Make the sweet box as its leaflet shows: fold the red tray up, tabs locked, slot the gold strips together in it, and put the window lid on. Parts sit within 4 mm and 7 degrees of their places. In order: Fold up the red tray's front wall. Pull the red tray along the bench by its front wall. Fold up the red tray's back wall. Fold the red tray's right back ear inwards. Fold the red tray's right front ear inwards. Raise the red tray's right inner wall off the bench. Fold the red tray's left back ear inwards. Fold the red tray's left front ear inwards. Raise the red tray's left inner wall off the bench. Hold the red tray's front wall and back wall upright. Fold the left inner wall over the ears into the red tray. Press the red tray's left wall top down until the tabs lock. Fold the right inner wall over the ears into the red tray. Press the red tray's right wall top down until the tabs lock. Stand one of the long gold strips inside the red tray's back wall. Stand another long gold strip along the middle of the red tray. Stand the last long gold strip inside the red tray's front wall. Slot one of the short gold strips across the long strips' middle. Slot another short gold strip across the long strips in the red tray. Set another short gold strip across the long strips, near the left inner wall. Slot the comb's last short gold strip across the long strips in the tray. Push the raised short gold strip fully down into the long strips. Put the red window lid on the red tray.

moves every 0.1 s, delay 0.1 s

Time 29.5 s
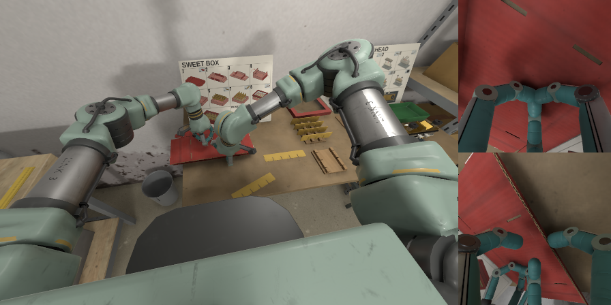C553 R499627348493592538423519439034t500475632i523513633m479512632e563538335 L474636367517598489408520533000t500507631i506498631m495497631e430560315 E490553

R497500518511500502500 Lt500488490i481511482m519509482
R497503518509500502500 Lt500492493i486509487m514507487
R497505516i495497498 Lt500496497i491506493m509504493
R497507514 Lt500500499i496503498m504501498
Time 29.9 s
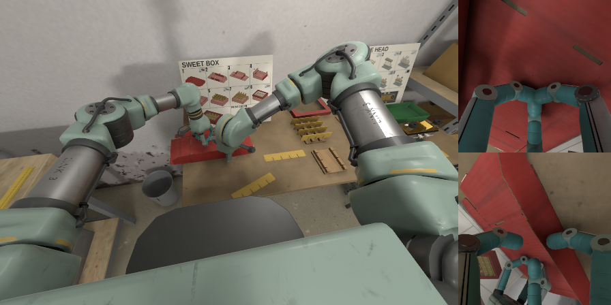C553 R498627354491587548423524441033t500475632i521513633m479512632e563540335 L474636367517598489408520533000t500507630i506498631m495497631e430560315 E490553

R497507511 Lt500502501i499502500m501499500
R498507507
R498504505i500499500 Lt500498499i494504496m506503496
R499502504i500500501 Lt500490494i485509487m515508487
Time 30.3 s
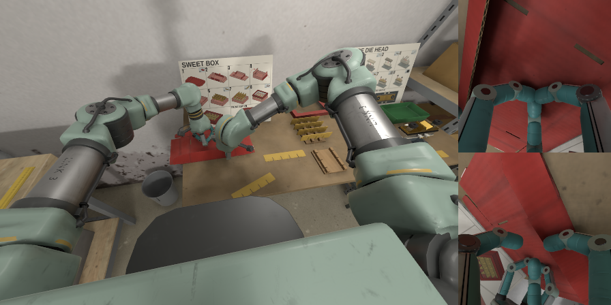C553 R497629357491587549423525442030t500475632i518510630m479512632e562542335 L474636367517598489408520533000t500508630i507497632m494497631e430560315 E490553

R500498500i501501502 Lt500484489i478513477m522512478
R502491492i501501503 Lt500484488i477514476m522513477
R503489488i502502504 Lt500484488i476513477m522513478
R502491489 Lt500484488
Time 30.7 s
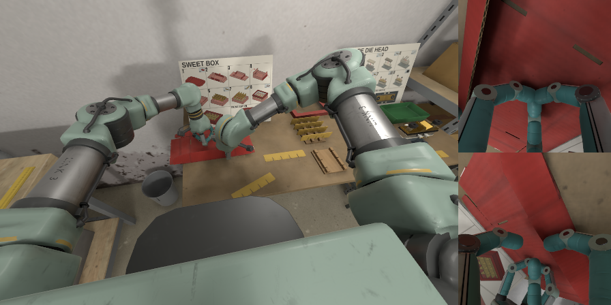C553 R497628356491587549423525442031t500475632i519511631m479512632e563541335 L474636367517598489408519533000t500507630i506498631m496497631e430560315 E490553

Ri502502503
Ri502501502 Lt500483488m523513478
Lm523513477
Ri502501501 Lt500485489i477512479m521512479
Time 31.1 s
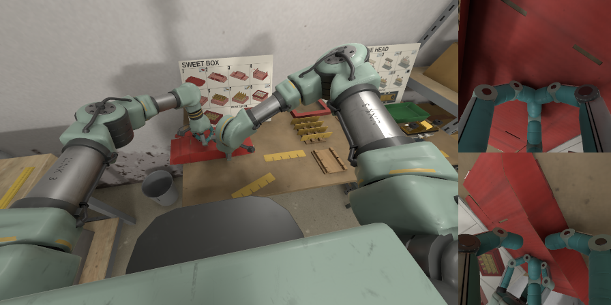C553 R498626354491587549423525442032t500475632i520512634m479512632e563540335 L474636367517598489408520533000t500507630i506498631m496497631e430560315 E490553

R500500499499500500500t500504500i496498500m503498500 Lt500486489i478513479m521512480
R500502495491500498500t500505500i495497499m504498500 Lt500489491i481511483m517510484
R499505490481500496500t500505500i494497499m504498500 Lt500493494i486509488m513507489
R498507487474500495500t500504500i495497499m504498500 Lt500497497i491506493m508504494
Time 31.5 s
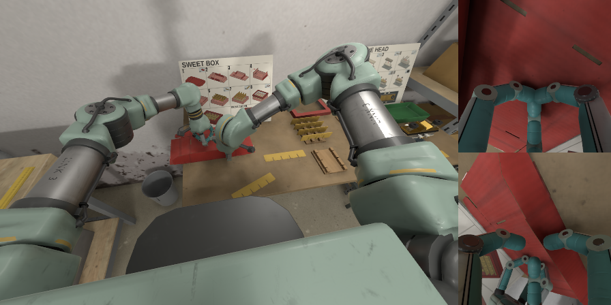C553 R498627352493590542423522440024t500480632i516510633m482510632e562539335 L474636367517598489408520533000t500507630i506498631m496497631e430560315 E490553

R497508485470500495500i500500499m504498500 Lt500501500i497503498m503501498
R497508484469500495500t500503500i502501500m504498500 Lt500501501i498502500m501500500
R496508485471500495500t500504500m504498500 Lt500501501i498502499
R497505488479500497500t500504500m504498500 Lt500499501i496503498m504502498
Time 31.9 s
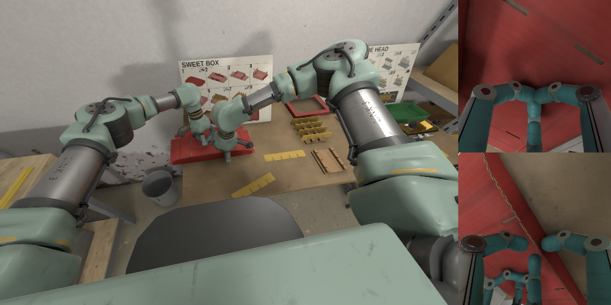C553 R497630346499599510424506436018t500484632i516510632m487508632e560539335 L474636367517598489408520533000t500508630i507497632m495496631e430560315 E490553

Rt500504500m504498500 L501509495t500496499i491505495m508504495
Rt500504500m504497500 L501501495t500494498i489506493m510506493
R500500499t500504500m504497500 L501493495
Rt500504500m504497500 L501491495
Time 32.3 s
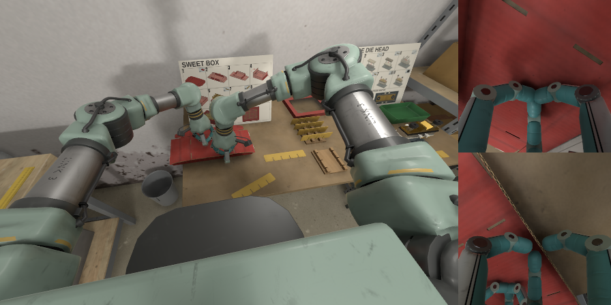C553 R497631344500600500424500435011t500489632i517510633m491505633e559540334 L475636366517598488408520533000t500508631i507498632m495497632e429560314 E490553

R500499498t500504500m504498500 Lt500494497i489506493m510506493
R502498493500500500500t500504500m504498500 L502493493
R505498489t500505500 L505496489
R509499481t500502498i496498498m503498497 L509498481t500493496i488505492
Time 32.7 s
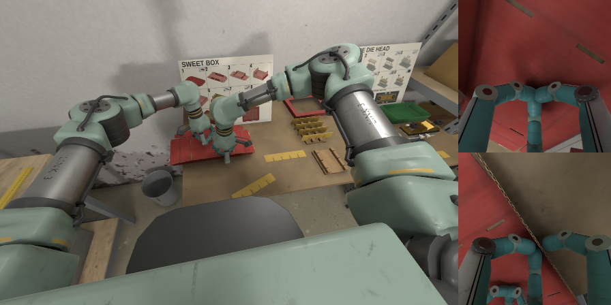C553 R497631342500600500424500435006t500493633i517510633m494504634e560540334 L475634364518598487408521533000t500508632i506498633m495497632e428558313 E490553

R512499475t500503499i497498500m502498499 L512499474
R515499470i496498501 L515499468m511506492
R516499468t500501499i500500501m502498498 L515499467t500497498i494503496m505503496
R513499472t500502498i499499498m504497496 L513499472t500499499i495502497m503502498e494495499
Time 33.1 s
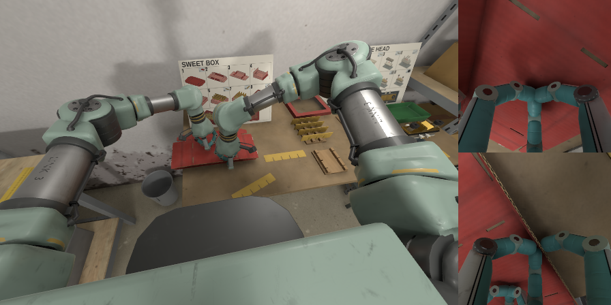C553 R502631334500600500424500435004t500493633i514509633m494504634e564538334 L480634355518598487408521533000t500508632i506498633m495497633e423557312 E490553

R509499479 L509499479i496502497
R505499488t500503498i497499498m504497497 L505498488
R503499494
hold
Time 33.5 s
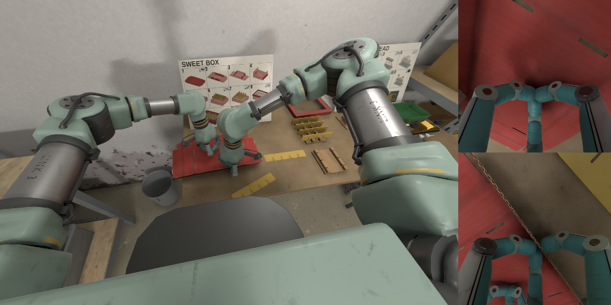C553 R504631329500600500424500435004t500494633i514508632m494504633e565537333 L482634350518598487408521533000t500509632i507498634m494497633e421555312 E490553

Ri498499499
Lm503502497
Rt500502498m504498497 Li496502497
hold
Rt500501498m503498497
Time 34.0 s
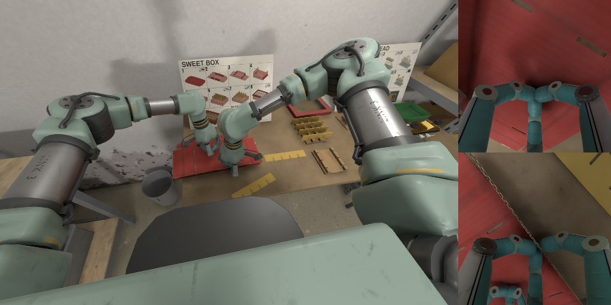C553 R504631329500600500424500435003t500494632i514508632m494504633e565537333 L482634350518597487408521533000t500509632i507498633m494497633e422555312 E490553

Rt500496500i501500500m498501499
Rt500487501i504502501m490506500
Rt500482501i507504501m485509500
Rt500486500m486508500
